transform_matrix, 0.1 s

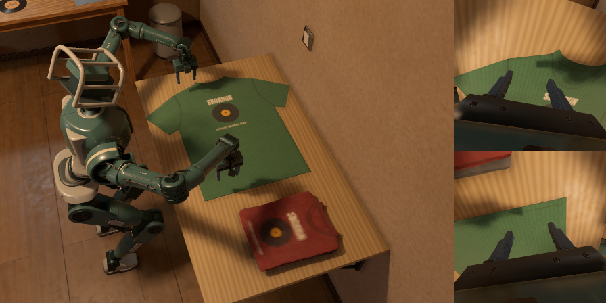R 487 -299 883, -1 0 -100, -100 -1 1, 71. L 488 307 877, -1 0 -100, 100 1 -1, 71. Base. Camera 95 -1263 2387, 23 57 -79, 94 -33 3
right matrix: 0.014 -1.000 -0.007 0.487 -1.000 -0.014 0.004 -0.299 -0.004 0.007 -1.000 0.883; gripper: 0.071
left matrix: -0.007 1.000 -0.007 0.488 1.000 0.007 0.002 0.307 0.002 -0.007 -1.000 0.877; gripper: 0.071
base: 0.000 0.000 0.000

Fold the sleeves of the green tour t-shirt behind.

right matrix: 0.010 -1.000 -0.009 0.486 -1.000 -0.010 0.005 -0.299 -0.005 0.009 -1.000 0.883
left matrix: -0.005 1.000 -0.007 0.488 1.000 0.005 0.002 0.307 0.002 -0.007 -1.000 0.877
